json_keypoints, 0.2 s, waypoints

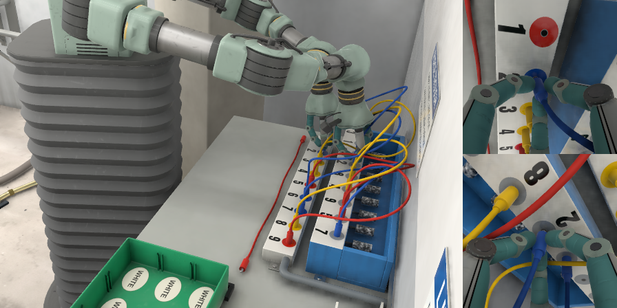R 655 -151 114, 23 -6 -97, -8 99 -8, 12, tips 0 -14 146, 13 8 146, -12 6 146. L 605 -8 66, 16 -13 -98, 93 36 11, 12, tips 0 14 146, 13 -7 147, -11 -6 146. Base. Camera 317 -1181 730, 2 85 -52, 100 0 4
{"right": {"points": [627.1, -143.8, 230.9, 656.3, -167.5, 115.8, 653.8, -135.4, 113.1], "thumb": [0.0, -13.6, 145.6], "index": [13.1, 7.7, 145.9], "middle": [-11.9, 6.3, 145.6]}, "left": {"points": [585.4, 8.1, 182.9, 619.8, -2.2, 67.3, 590.2, -13.5, 63.9], "thumb": [0.0, 14.0, 145.9], "index": [12.7, -7.3, 146.8], "middle": [-11.4, -6.5, 146.1]}, "base": [0.0, 0.0, 0.000]}

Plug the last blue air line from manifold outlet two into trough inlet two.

{"right": {"points": [646.9, -149.9, 233.1, 656.4, -166.4, 113.7, 653.7, -137.1, 113.1], "thumb": [0.0, -11.8, 145.1], "index": [12.5, 7.7, 146.0], "middle": [-11.1, 6.0, 145.0]}, "left": {"points": [598.8, -4.8, 184.3, 614.7, -6.0, 64.9, 596.0, -13.1, 64.2], "thumb": [0.0, 12.1, 145.2], "index": [10.5, -5.8, 145.8], "middle": [-9.9, -6.0, 145.0]}, "base": [0.0, 0.1, 0.001]}
